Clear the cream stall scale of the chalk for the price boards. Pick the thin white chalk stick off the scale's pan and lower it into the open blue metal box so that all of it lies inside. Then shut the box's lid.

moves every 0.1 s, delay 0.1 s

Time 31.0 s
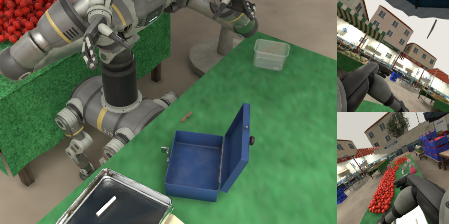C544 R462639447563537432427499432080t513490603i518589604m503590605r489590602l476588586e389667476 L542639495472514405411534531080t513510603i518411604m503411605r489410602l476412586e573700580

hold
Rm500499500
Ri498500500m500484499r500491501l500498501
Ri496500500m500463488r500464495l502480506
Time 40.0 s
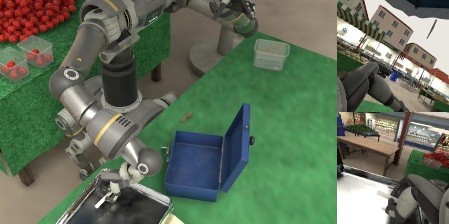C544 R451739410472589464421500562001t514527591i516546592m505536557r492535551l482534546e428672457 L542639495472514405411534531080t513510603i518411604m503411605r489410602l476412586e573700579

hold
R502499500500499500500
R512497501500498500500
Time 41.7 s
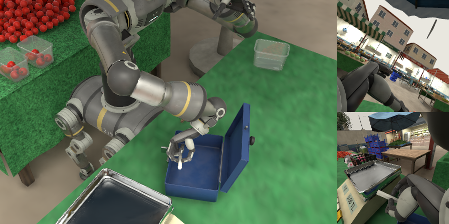C544 R506735439492569428401500511001t514527591i516546592m505536557r492535551l482534546e467669460 L542639495472514405411534531080t513510603i518411604m503411605r489410602l476412586e573700580

R522524535510485500500
R516532528512486501500
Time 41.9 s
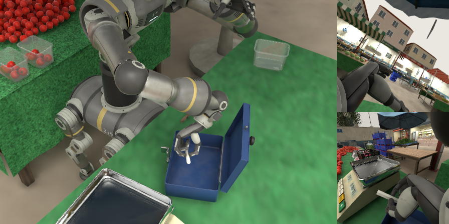C544 R513739449502574432400500497001t514527591i516546592m505536557r492535551l482534546e472670462 L542639495472514405411534531080t513510603i518411604m503411605r489410602l476412586e573700580

R512538521513487501500
R507544513513487501500
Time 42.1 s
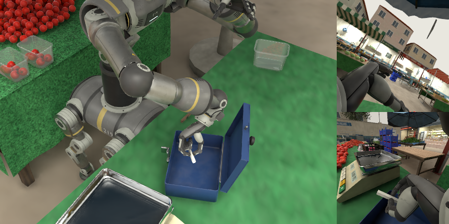C544 R516747455508579440401500487001t514527591i516546592m505536557r492535551l482534546e475673463 L542639495472514405411534531080t513510603i518411604m503411605r489410602l476412586e573700580

R504548508512487502500
R502548504509489502500
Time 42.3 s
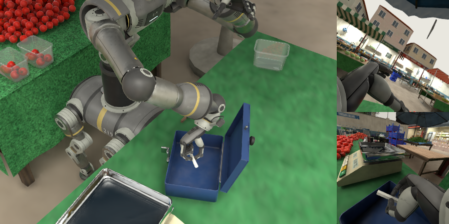C544 R518757458512585448403500478001t514527591i516546592m505536557r492535551l482534546e477677463 L542639495472514405411534531080t513510603i518411604m503411605r489410602l476412586e573700580

R501545502506491502500
R499538501504493501500t502504498i501497498r500500499
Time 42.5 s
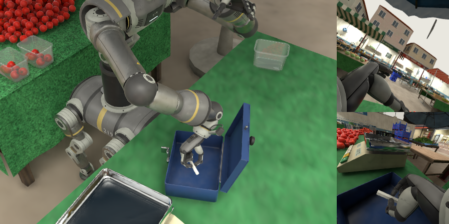C544 R518768459514588454405500470001t514527591i516546592m505536557r492535551l482534546e478683464 L542639495472514405411534531080t513510603i518411604m503411605r489410602l476412586e573700580

R499531500502494500500t502505498i501496498m500501499l500500499e506515505
R500524500501496500500t501505498e505512504
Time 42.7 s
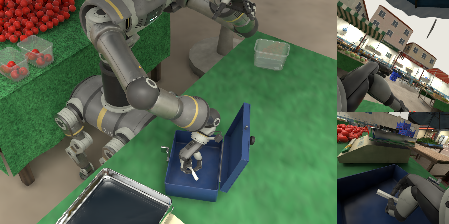C544 R518775459516589457406500466001t515527591i516545592m505536557r492535551l482534546e479687465 L542639495472515405411534531080t513510603i518411604m503411605r489410602l476412586e573700580

R500517500500498500500t500504499e501513503
R500509500500499500500e498510501
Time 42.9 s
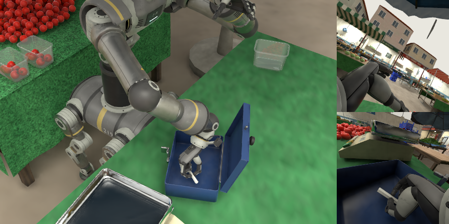C544 R518780459517589458407500463001t516528591i516546592m505537556r492535550l482534545e480690466 L542639495472514405411534531080t513510603i518411604m503411605r489410602l476412586e573700580

hold
R500500500m500500501l500500501
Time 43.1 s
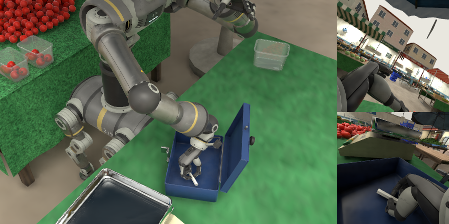C544 R518782459517589458407500463001t515528591i516545592m505537556r492535550l482534545e480692467 L542639495472514405411534531080t513510603i518411604m503411605r489410602l476412586e573700579

hold
Rt500503499i500497499 Lt500499501i500502501m500502500r500502500l500501501
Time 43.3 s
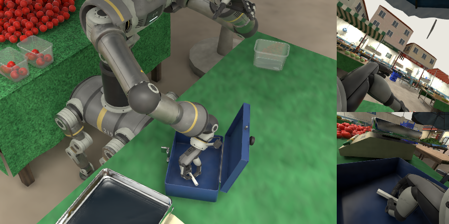C544 R518782459517589458407500463001t515528591i516545592m505537557r492535550l482534546e479693466 L542639495472514405411534531080t513510603i518411604m503411605r489410602l476412586e573700579

R500500501t500501500i500499500m500500499l500500499 Lt500495501i500505501m500505500r500505500l500504502
Rt500499500i500501500l500500499 Lt500492501i500508501m500508500r500508500l500506503
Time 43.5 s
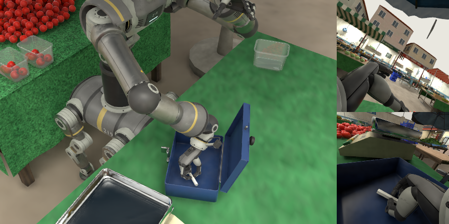C544 R518782459517589458407500463001t515528591i516546593m505537557r492535550l482534546e479693466 L542639495472514405411534531080t513509604i518412605m503412605r489411602l476413586e573700579

R500499501 Lt500492501i500506500m500510500r500510500l500507503
R499498501t500499500i500501500 Lt500494500i500504500m500505500r500505500l500505503
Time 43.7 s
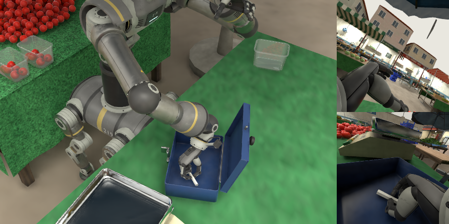C544 R518782459517589458407500463002t515527591i516546593m505537556r492535550l482534545e479693466 L542639495472514405411534531076t513505604i518417606m503416605r490415602l477416588e573700579

R499497501t500498500i500504500m500500501r500500501l500500501 Lt500495500i500504500m500505500r500505500l500504502
R499495500t499495500i499508499m500499503r500500502l501499502 Lt500496500m500501500
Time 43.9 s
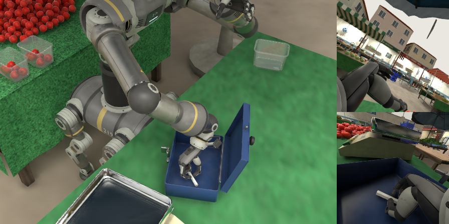C544 R518781460517589458407500463003t515527591i516547592m505537556r492535550l482534545e479692466 L542639495472514405411534531066t513500605i518420605m503421605r490421602l476420590e573700579

R498488500499500500500t499492499i499510499m500500504l501499503 Lt500483500i500510501m500506500
R496479500499501499500t498490500i498511500m500500504r500500502l501499503 Lt500499500i500502500m500501500
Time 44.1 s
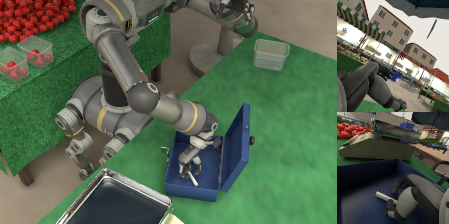C544 R518780460517589458407500463008t515524591i515552592m505537558r492535552l482533547e479692466 L542639495472514405411534531061t513497605i518423605m503423605r490423602l477422591e573700579

R494468501498502499500t498490500i498511500m500500503
R490460501497502499500t499489501i499511500r500500502 Lm500499500
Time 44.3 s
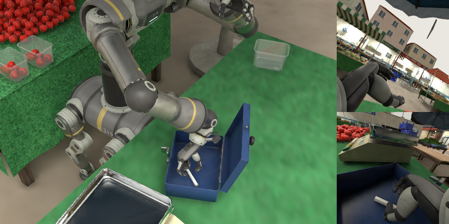C544 R517774460517589457407500463018t514517591i514559592m505537561r492535553l482532549e477689465 L542639495472514405411534531053t513492605i518427606m503425605r490423602l477422591e573700579

R481458502496503499500t499489504i499511501m500500501l500500501
R470462503496504499500t500489508i499510505 Li500499500
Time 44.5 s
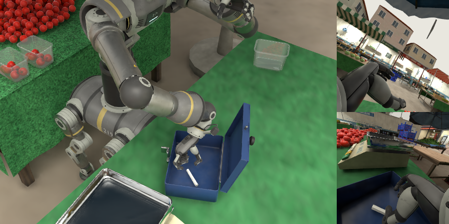C544 R514765460518587454406500465028t513511592i513566592m505537562r492534554l482532549e474684463 L542639495472514405411534531059t513496605i518425605m503424605r490423602l477422591e573700580

R459476503496504499500t500493507i499508506r500500501e469484489
R451491504495504499500t500498503e466493491
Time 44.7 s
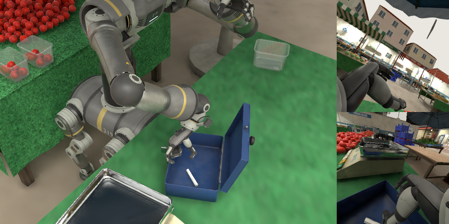C544 R507757461517586451405500467039t513503597i512573595m505537562r492535554l482532550e468679460 L542639495472514405411534531060t513497605i518424606m503424605r490423602l477422591e573700580

R448501506495504499500t500501499r500499501e466500492
R451505508496503499500
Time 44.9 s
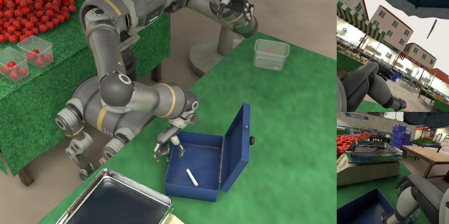C544 R496756462516584448405500470041t513503599i512576598m505537562r492534555l482532550e461677458 L542639495472514405411534531060t513497605i518424606m503424605r490423602l477422591e573700580

R467509513498502499500t500500499
R483513519499501500500
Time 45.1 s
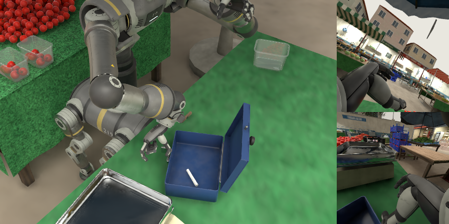C544 R486758464516582445404500472040t513503598i512576598m505537562r492534555l482532550e454678457 L542639495472514405411534531060t513497605i518424606m503424605r490423602l477422591e573700580

R494511521
R499507520
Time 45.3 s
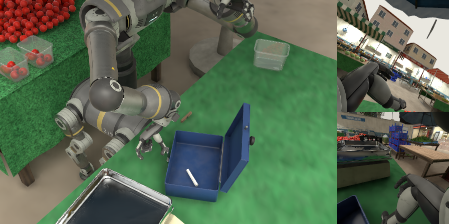C544 R484761468516582445404500472040t513503597i512576598m505537562r492534555l482532550e454681457 L542639495472514405411534531060t513497605i518424606m503424605r490423602l477422591e573700580

R502504517
R503504516
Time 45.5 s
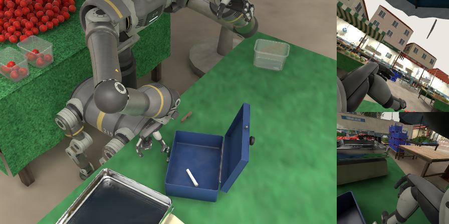C544 R484762472516582445404500472040t513503597i512576598m505537562r492534555l482532550e457683458 L542639494472514405411534531060t513497605i518424606m503424605r490423602l477422591e573700579

R503504515
R502502512t499500500 L501502500
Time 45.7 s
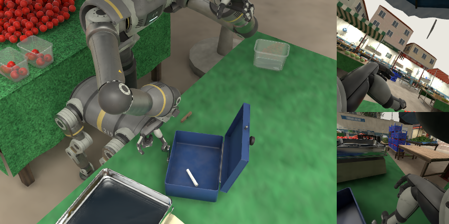C544 R484762475516582445404500472040t513503597i512576598m505537562r492534555l482532550e459685458 L542639495472514405411534531060t513497605i518424606m503424605r490423602l477422591e573700580

R501492506 L505513502502499501500
R500479499 L510526505504498502500
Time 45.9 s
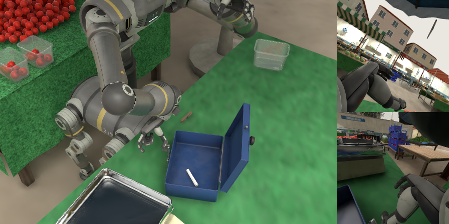C544 R485763478516582445404500472040t513503597i512576598m505537562r492534555l482532550e461687459 L542640495472515405411534531060t513497605i518424606m503424605r490423602l477422591e573700580

R498467491498500499500e487476495 L516537507506497503500e502521523
R496460484498499499500 L518544508507496503500e502522527
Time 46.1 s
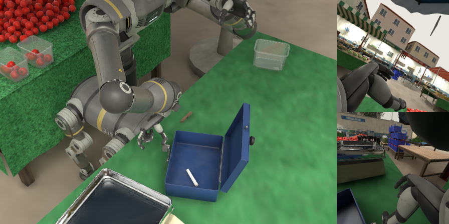C544 R484757477516582445404500472040t512503597i512576598m505537562r492534555l482532550e460684458 L545647496474518405410531531060t513497605i518424606m503424605r490423602l477422591e573704582

R494457475497499499500 L519548508509495504500e500522527
R492459466497499499500 L519551508511494505500e499521525
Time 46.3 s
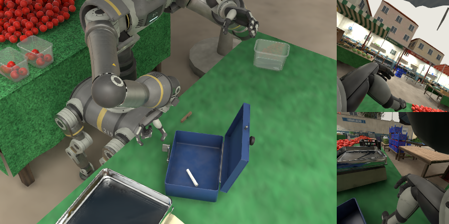C544 R484750474517581444404501472040t512503597i512576598m505537562r492534555l482532550e456678457 L548654497475521405409528530060t513497605i518424606m503424605r490423602l477422591e574709588

R490464458497499499500 L520551507513493506500e498518524
R488470454496499500500 L520552507513493506500e497516522
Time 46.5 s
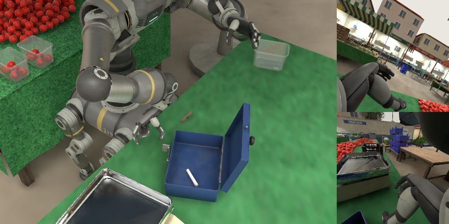C544 R482741467518579442404501471040t512503597i512576598m505537562r492534555l482532550e446671456 L552665499479528406407522528060t513497605i518424606m503424605r490423602l477422591e573713594

R488474452496498499500 L519551506513493505500e496515520
R488478450496498499500 L518553504513493505500e495515517
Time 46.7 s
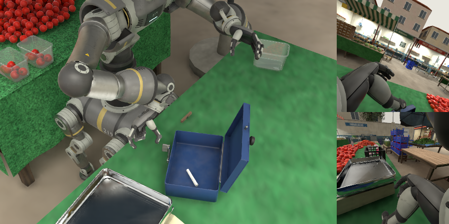C544 R479733455519578440405500470040t512503597i512576598m505537562r492534555l482532550e435667457 L558679501483537409404514524060t513497605i518424606m503424605r490423602l477422591e573717599

R488482448496499499500e456506509 L517552502512494505500e494514515
R487485448496499499500e460515510 L515552501511494505500e493514513
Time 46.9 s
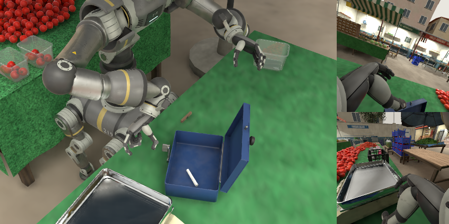C544 R477728444521576438405501468040t512503597i512576598m505537562r492534555l482532550e424666458 L562691502486545412402508520060t513497605i518424606m503424605r490423602l477422591e572720603

R487488449496499499500e467516510 L512547498509495504500e492513509
R488490452497499499500 L508540494506496503500e492511504
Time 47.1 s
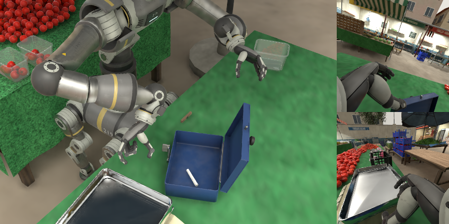C544 R474725432522574437405501468040t512503597i512576598m505537562r492534555l482532550e416669461 L565702502488552415401503516060t513497605i518424606m503424605r490423602l477422591e570723606

R491493461498499500500 L503530492504498502500
R494495471 L500520492503499502500
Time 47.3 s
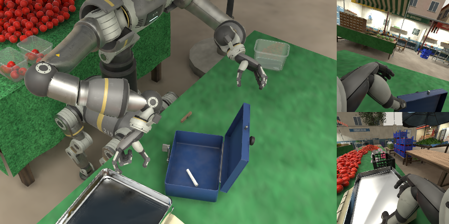C544 R471723422523573436405500467040t512503597i512576598m505537562r492534555l482532550e410672463 L566710501489555417401501514060t513497605i518424606m503424605r490423602l477422591e568726607

R497497484 L499510495
hold
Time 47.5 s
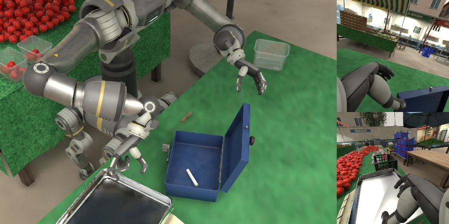C544 R470722417522573435406500467040t512503597i512576598m505537562r492534555l482532550e409672463 L566714499488556418401499514060t513497605i518424606m503424605r490423602l477422591e567727606

R500500500 L500500500
hold
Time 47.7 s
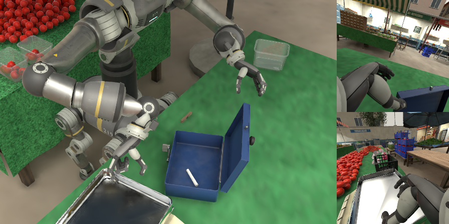C544 R470722417523573435406500467040t512503597i512576598m505537562r492534555l482532550e408672463 L566714499488556418401499514060t513497605i518424606m503424605r490423602l477422591e567728606

hold
hold
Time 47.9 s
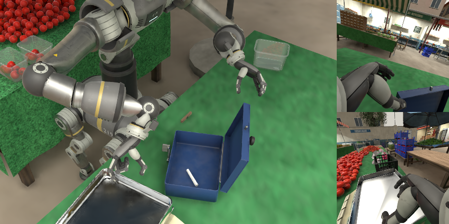C544 R470722417523573435406500467040t512503597i512576598m505537562r492534555l482532550e408672463 L566714499488556418401499514060t513497605i518424606m503424605r490423602l477422591e567728606

L495509491
L490519481500499499500
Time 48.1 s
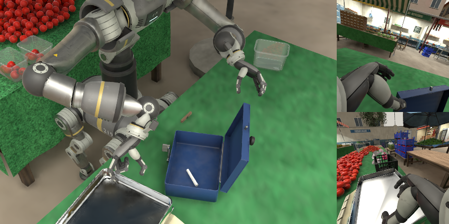C544 R470722417523573435406500467040t512503597i512576598m505537562r492534555l482532550e408672463 L566714499488556418401500514060t513497605i518424606m503424605r490423602l477422591e567728606

L486525475
L482523477500499497500e486510481
